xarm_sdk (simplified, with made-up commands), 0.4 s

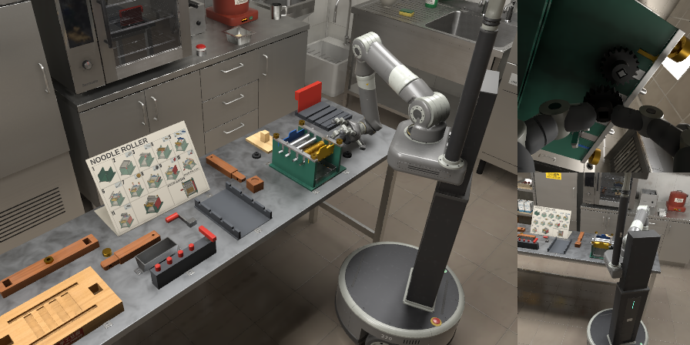R 434 -24 958, 47 88 7, -40 14 90, 12, tips 0 -19 157, 30 96 176, 0 16 159, -30 94 176. Base. Camera 1 1775 2115, 32 -74 -59, -92 -40 1
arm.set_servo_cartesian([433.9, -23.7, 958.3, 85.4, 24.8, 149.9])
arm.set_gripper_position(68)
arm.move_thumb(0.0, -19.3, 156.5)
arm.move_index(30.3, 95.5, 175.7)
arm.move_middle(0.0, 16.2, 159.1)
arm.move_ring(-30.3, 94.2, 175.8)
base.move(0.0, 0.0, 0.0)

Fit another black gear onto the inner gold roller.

arm.set_servo_cartesian([438.0, -14.1, 959.0, 85.4, 24.8, 149.9])
arm.set_gripper_position(3)
arm.move_thumb(0.0, -6.3, 149.6)
arm.move_index(30.3, 95.2, 175.9)
arm.move_middle(0.0, -5.0, 146.9)
